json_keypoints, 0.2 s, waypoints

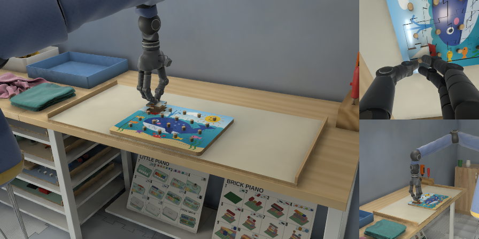R 746 13 67, 0 0 -100, -100 4 0, 1, tips 0 -12 176, 15 14 178, -15 9 177. Camera -133 -891 570, 67 60 -43, 65 -76 -4
{"arm": {"points": [746.3, 13.2, 187.4, 756.7, 12.8, 67.4, 736.0, 13.5, 67.4], "thumb": [0.0, -11.7, 176.2], "index": [15.2, 14.4, 178.1], "middle": [-15.2, 8.6, 176.9]}}

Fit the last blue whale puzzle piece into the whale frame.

{"arm": {"points": [746.7, 13.4, 186.9, 756.7, 13.0, 66.9, 736.7, 13.8, 66.9], "thumb": [0.0, -8.6, 175.0], "index": [15.2, 8.8, 176.2], "middle": [-15.2, 8.7, 176.9]}}
